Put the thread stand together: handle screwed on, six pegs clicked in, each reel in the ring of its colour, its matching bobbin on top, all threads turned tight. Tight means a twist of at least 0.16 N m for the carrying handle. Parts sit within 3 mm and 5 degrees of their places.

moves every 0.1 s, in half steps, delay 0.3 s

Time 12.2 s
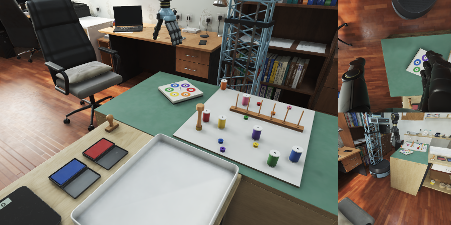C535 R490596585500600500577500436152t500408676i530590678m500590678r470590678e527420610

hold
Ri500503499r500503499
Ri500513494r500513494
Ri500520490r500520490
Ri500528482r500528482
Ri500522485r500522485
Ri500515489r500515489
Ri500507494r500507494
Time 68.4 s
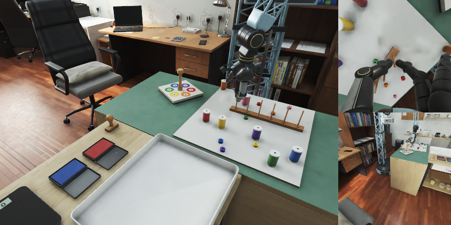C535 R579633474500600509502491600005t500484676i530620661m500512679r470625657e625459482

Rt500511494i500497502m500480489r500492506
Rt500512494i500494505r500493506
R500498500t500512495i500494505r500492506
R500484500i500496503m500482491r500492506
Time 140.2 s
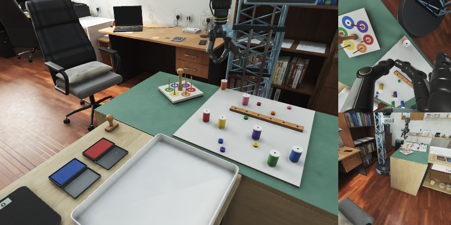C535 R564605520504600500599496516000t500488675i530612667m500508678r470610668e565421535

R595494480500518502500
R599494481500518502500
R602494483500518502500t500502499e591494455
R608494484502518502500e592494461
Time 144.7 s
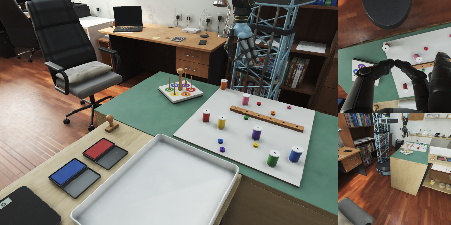C535 R576604526500600500563500422000t500488675i530612667m500508678r470610668e570419530

B500500417
B500500416
B500500416
B500500417
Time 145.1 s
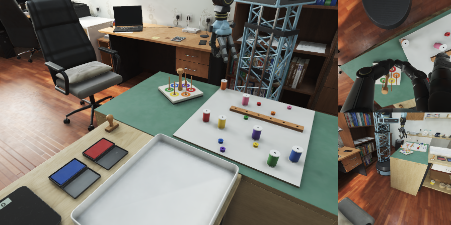C535 R556604544500600500542500409000t500488675i530612667m500508678r470610668e552419549

B500500418
B500500419
B500500420
B500500422
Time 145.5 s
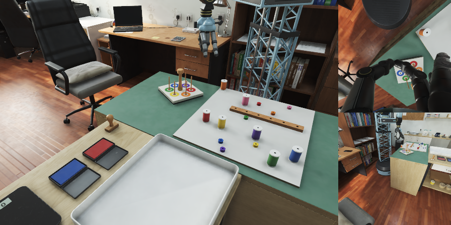C535 R543604563500600500521500402000t500488675i530612667m500508678r470610668e541419566

B500500425
B500500428
B500500430
B500500433
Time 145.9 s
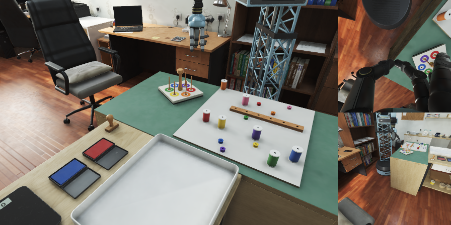C535 R533604590500600500495500400000t500488675i530612667m500508678r470610668e532419596

B500500437
B500500441
B500500445
B500500449
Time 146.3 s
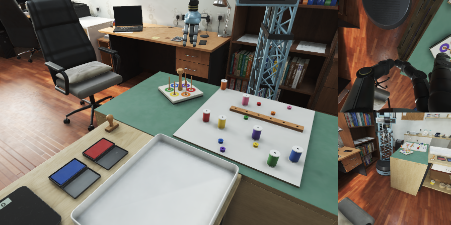C535 R531604609500600500477500403000t500488675i530612667m500508678r470610668e530419613

R500500498 B500500454
B500500458
B500500463
B500500468
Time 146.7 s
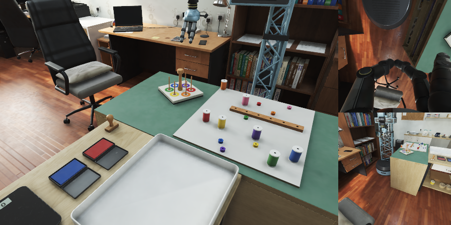C535 R532604628500600500460500408000t500488675i530612667m500508678r470610668e532419634

B500500474
B500500479
B500500484
R500500498 B500500490
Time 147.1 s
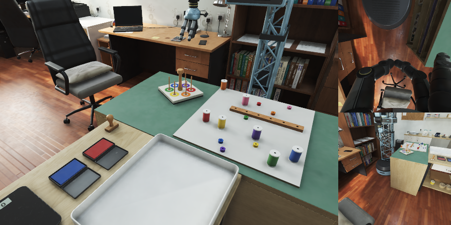C535 R534604639500600500451500413000t500488675i530612667m500508678r470610668e535419644

B500500495
B505500499
B515500500
B527500501
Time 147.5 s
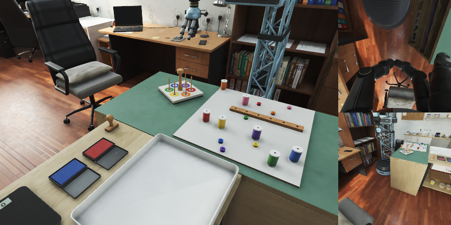C535 R535604643500600500447500415000t500488675i530612667m500508678r470610668e536419647

B539500501
R498500502 B549500501
B556500501
B562500501
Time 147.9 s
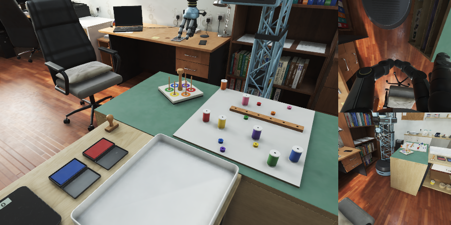C535 R530604646500600500447500415000t500488675i530612667m500508678r470610668e531419650

B566500500
B567500500
B564500500
B559500500
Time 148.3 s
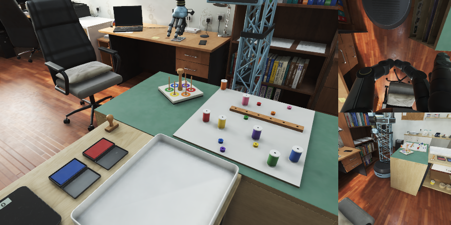C535 R507604660500600500447500415000t500488675i530612667m500508678r470610668e505419666

B552500500
B543500500
B532500500
B519500500
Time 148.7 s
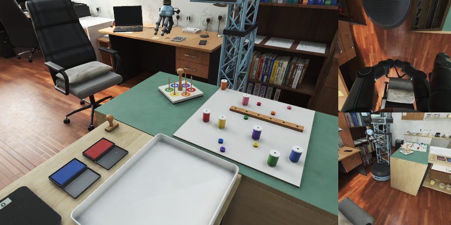C535 R487604673500600500447500415000t500488675i530612667m500508678r470610668e488419676

hold
hold
hold
hold
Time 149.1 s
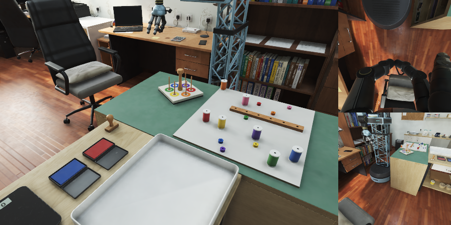C535 R475604680500600500447500415000t500488675i530612667m500508678r470610668e476419684

Ri500505496
Rt500496502m500504501r500502499
Rt500474508i500509493m500523506r500506496
Rt500449510i500509492m500550508r500509493
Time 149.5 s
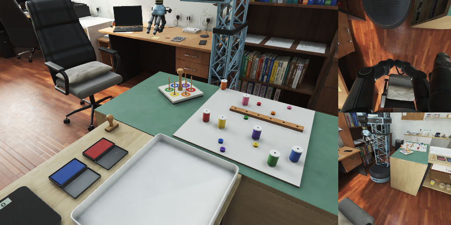C535 R475604680500600500447500415000t500488675i530612667m500508678r470610668e476419684

Rt500432501i500507494m500572501r500511492
Rt500448497i500505496m500561495r500509493
Rt500462492m500538492r500506495
Rt500479493m500516494
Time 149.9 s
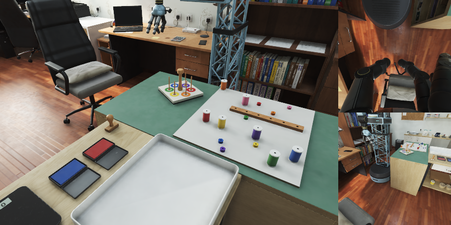C535 R475604680500600500447500415058t500458685i530618663m500539686r470616663e476419684

Rt500490496i500505496
Rt500494497i500504496m500502499
Rt500500499m500497500
Rt500504499m500493500
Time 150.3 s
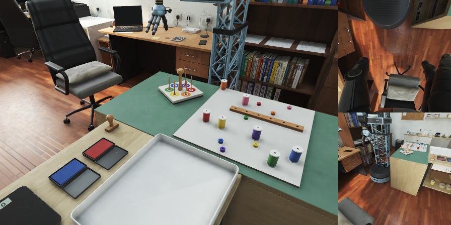C535 R475604680500600500447500415152t500412678i530621660m500589679r470624657e476419684

R500500500500502500500t500508499m500490500
Rt500510499m500490500
Rt500509499m500490499
Rt500508500m500489500
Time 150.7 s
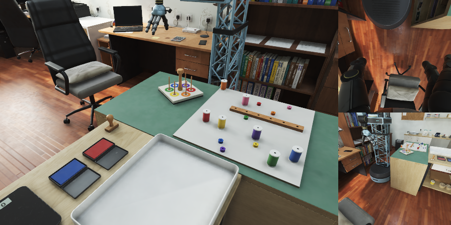C535 R475604680500600500447500415151t500412677i530624657m500586678r470624657e476419684

Rt500507500m500489500
Rt500507500m500489500
R500502500t500507500m500489500
R500506500t500507500m500489500e500506500
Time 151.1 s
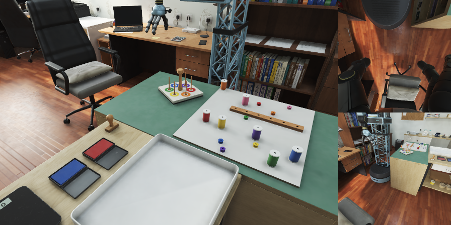C535 R475604680500600500446500416125t500424676i530625657m500571678r470624657e476419684

R500512500t500508500m500489500e502512500
R502520500t500508500m500488500e502520500
R502526500t500509500m500488497e500526500
R500532500t500509500m500488492e500532498
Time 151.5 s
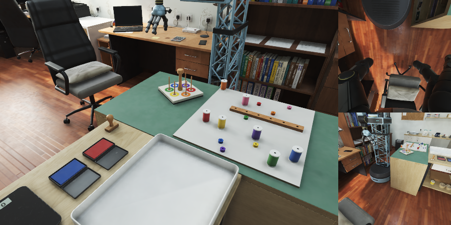C535 R475605680500600500446500416106t500430676i530625657m500560678r470624657e476420684

R500538500t500509499m500489487e500538500
R500544500t500509499m500490485e498546502
R500550500t500509499m500490489e493550505
R500550500t500510497m500490495e493552505
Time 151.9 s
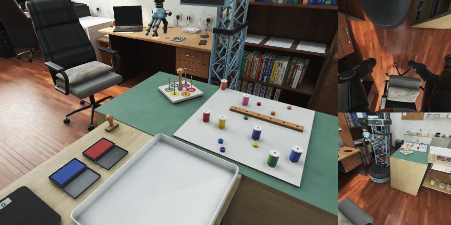C535 R475611680500600500446500416079t500440676i530625657m500542673r470624657e476428684

R500544500t500511492m500489499e498544502
R500540500t500512487m500489500e502540498
R500542500t500511485m500495500e502542500
R500546500t500510489m500495500e498546502
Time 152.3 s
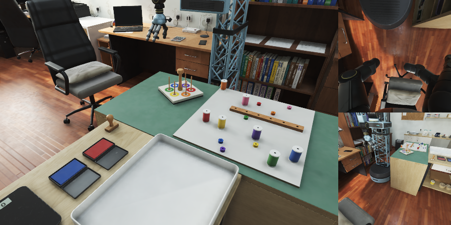C535 R475620680500600500446500416059t500449675i530625657m500532660r470624657e475436684

R500542502t500508494e500542500
R500540502t500507498e500542500
R502540500t500506500e502540500
R500542500t500506501e500542500
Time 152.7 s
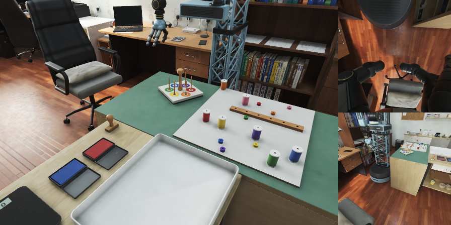C535 R475631680500600500446500416033t500466658i530625657m500522661r470624657e475447684

R500542500t500506501e500542500
R500540500t500505500e502540498
R500542500t500505500e502542500
R500542500t500501499i500499501m500497498r500499501e502542500
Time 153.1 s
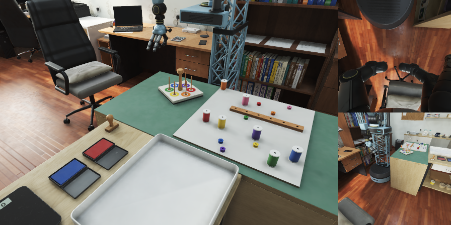C535 R475639680500600500446500416025t500472658i530625657m500520661r470624657e475454684

R500544500t500502498i500495505m500493497r500496503e498544500
R502544500t500504497i500493506m500490495r500493506e498544500
R500542500t500502500i500501499m500502501r500501499e500542500
R500540500e502540500
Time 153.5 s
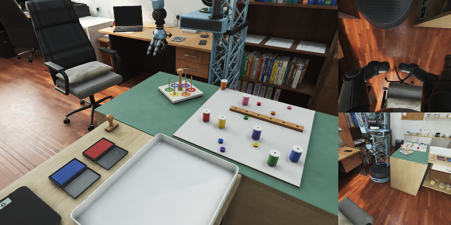C535 R475649680500600500446500416019t500477658i530624657m500519660r470624657e475465684

R500542500r500505496e500542500
R502544500e500544500
R500546500e500546500
R500546500e500546500
